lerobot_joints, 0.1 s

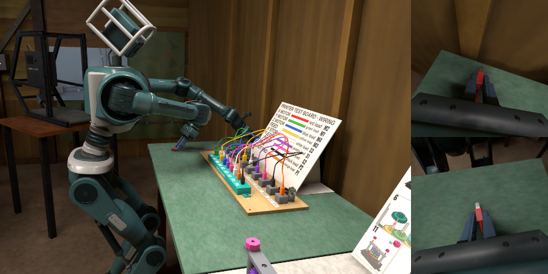R joints 76 -14 -98 61 115 -95 67, 299 128 16, -61 -9 -79, -14 99 0, 13. L joints 89 17 -122 57 58 -39 -103, 725 177 16, 70 8 -71, 12 -99 0, 13. Torso joints 334. Base. Camera 48 -1347 467, 25 93 -25, 97 -25 3
{"right_j1.pos": 76.1, "right_j2.pos": -13.7, "right_j3.pos": -97.5, "right_j4.pos": 60.8, "right_j5.pos": 115.1, "right_j6.pos": -94.9, "right_j7.pos": 66.8, "right_grip.pos": 12, "left_j1.pos": 89.3, "left_j2.pos": 16.9, "left_j3.pos": -122.4, "left_j4.pos": 57.4, "left_j5.pos": 57.9, "left_j6.pos": -38.5, "left_j7.pos": -102.8, "left_grip.pos": 12, "t1.pos": 334.5, "forward.pos": 0.0, "left.pos": 0.0, "turn_left.pos": 0.0}

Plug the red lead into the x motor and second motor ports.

{"right_j1.pos": 76.4, "right_j2.pos": -13.5, "right_j3.pos": -97.4, "right_j4.pos": 61.3, "right_j5.pos": 115.1, "right_j6.pos": -95.1, "right_j7.pos": 67.3, "right_grip.pos": 0, "left_j1.pos": 89.7, "left_j2.pos": 17.0, "left_j3.pos": -122.2, "left_j4.pos": 57.5, "left_j5.pos": 58.5, "left_j6.pos": -38.7, "left_j7.pos": -103.5, "left_grip.pos": 0, "t1.pos": 334.5, "forward.pos": -0.2, "left.pos": -0.2, "turn_left.pos": 0.0}
